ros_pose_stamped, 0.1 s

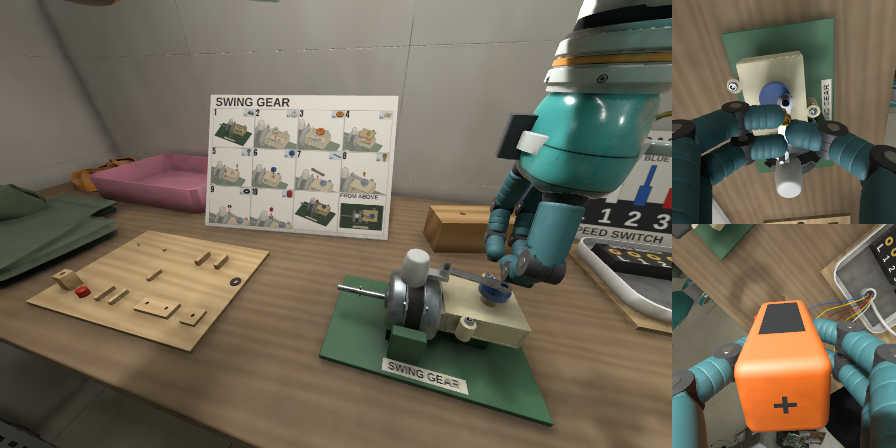R 341 -334 318, 2 1 -100, 67 -75 1, 36, tips 0 -26 145, 12 26 146, -12 27 146. L 375 -141 137, 0 0 -100, -93 36 0, 0, tips 0 10 130, 12 -8 130, -12 -5 130. Base. Head 5 32. Camera 197 8 287, 84 8 -53, 9 -100 0
right_pose: {position: {x: 0.3410, y: -0.3339, z: 0.3182}, orientation: {x: 0.934, y: 0.357, z: 0.012, w: 0.002}}
right_gripper: {position: 0.0355}
right_thumb: {thumb_x: 0.0000, thumb_y: -0.0263, thumb_z: 0.1449}
right_index: {index_x: 0.0115, index_y: 0.0261, index_z: 0.1462}
right_middle: {middle_x: -0.0115, middle_y: 0.0265, middle_z: 0.1464}
left_pose: {position: {x: 0.3754, y: -0.1413, z: 0.1366}, orientation: {x: -0.568, y: 0.823, z: -0.001, w: 0.002}}
left_gripper: {position: 0.0000}
left_thumb: {thumb_x: 0.0000, thumb_y: 0.0096, thumb_z: 0.1297}
left_index: {index_x: 0.0115, index_y: -0.0078, index_z: 0.1303}
left_middle: {middle_x: -0.0115, middle_y: -0.0047, middle_z: 0.1298}
base: {forward: 0.0000, left: 0.0000, turn_left: 0.000}
head: {pan: 0.094, tilt: 0.560}

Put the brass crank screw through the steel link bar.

right_pose: {position: {x: 0.3409, y: -0.3337, z: 0.3193}, orientation: {x: 0.934, y: 0.357, z: 0.012, w: 0.002}}
right_gripper: {position: 0.0206}
right_thumb: {thumb_x: 0.0000, thumb_y: 0.0021, thumb_z: 0.1337}
right_index: {index_x: 0.0115, index_y: 0.0014, index_z: 0.1372}
right_middle: {middle_x: -0.0115, middle_y: 0.0010, middle_z: 0.1366}
left_pose: {position: {x: 0.3752, y: -0.1412, z: 0.1346}, orientation: {x: -0.568, y: 0.823, z: 0.011, w: -0.001}}
left_thumb: {thumb_x: 0.0000, thumb_y: 0.0073, thumb_z: 0.1289}
left_index: {index_x: 0.0115, index_y: -0.0052, index_z: 0.1290}
left_middle: {middle_x: -0.0115, middle_y: -0.0046, middle_z: 0.1299}
head: {pan: 0.092, tilt: 0.559}
